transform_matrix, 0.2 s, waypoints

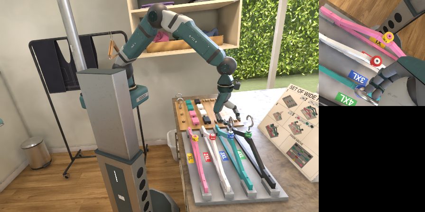R 65 -571 211, 16 -58 -80, -21 77 -60, 32, tips 15 24 124, 21 70 125, 4 71 125. Base. Camera -671 -659 603, 78 48 -39, 48 -87 -10
matrix: -0.964 -0.212 0.160 0.065 -0.266 0.770 -0.580 -0.571 0.000 -0.601 -0.799 0.211; gripper: 0.032; thumb: 0.015 0.024 0.124; index: 0.021 0.070 0.125; middle: 0.004 0.071 0.125
base: 0.000 0.000 0.000

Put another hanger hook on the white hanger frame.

matrix: -0.964 -0.212 0.160 0.064 -0.266 0.770 -0.579 -0.571 0.000 -0.601 -0.799 0.212; thumb: 0.015 0.023 0.124
